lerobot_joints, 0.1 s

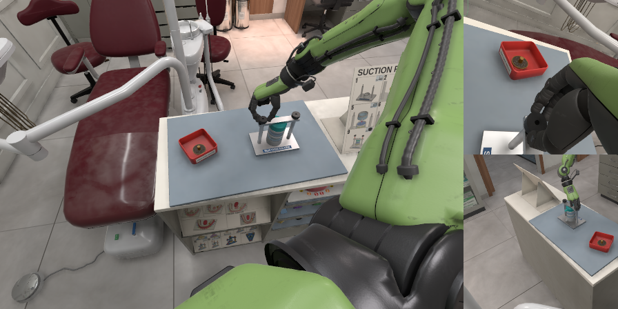R joints -46 125 89 37 93, 481 -381 154, -11 6 -99, 69 72 -4, 20, tips 14 28 124, 24 63 125, 7 62 125, -10 43 56. Torso joints 680. Base. Camera 112 -39 626, 50 -30 -81, -52 -86 0
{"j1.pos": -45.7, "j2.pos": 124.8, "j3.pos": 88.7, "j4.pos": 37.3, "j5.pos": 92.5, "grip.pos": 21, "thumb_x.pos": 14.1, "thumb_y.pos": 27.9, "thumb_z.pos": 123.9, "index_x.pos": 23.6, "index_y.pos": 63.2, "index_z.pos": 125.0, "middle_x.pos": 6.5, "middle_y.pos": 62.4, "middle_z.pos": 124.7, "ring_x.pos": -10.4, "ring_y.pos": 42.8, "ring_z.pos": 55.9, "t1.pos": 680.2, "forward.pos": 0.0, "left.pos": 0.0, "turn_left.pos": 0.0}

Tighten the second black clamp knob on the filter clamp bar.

{"j1.pos": -45.5, "j2.pos": 124.9, "j3.pos": 88.9, "j4.pos": 37.5, "j5.pos": 91.5, "grip.pos": 20, "thumb_x.pos": 14.1, "thumb_y.pos": 26.9, "thumb_z.pos": 123.9, "index_x.pos": 23.6, "index_y.pos": 64.2, "index_z.pos": 125.0, "middle_x.pos": 6.5, "middle_y.pos": 63.4, "middle_z.pos": 124.8, "ring_x.pos": -10.4, "ring_y.pos": 42.8, "ring_z.pos": 55.8, "t1.pos": 680.2, "forward.pos": 0.0, "left.pos": 0.0, "turn_left.pos": 0.0}
